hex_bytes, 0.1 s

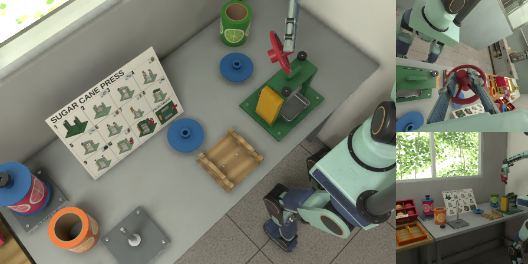R 244 809 621, -5 60 -80, -35 -76 -55, 33. Base. Camera 1982, 0 91 41, 100 1 0

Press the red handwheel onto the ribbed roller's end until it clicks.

90E7707C981F7FC775D7F800800800
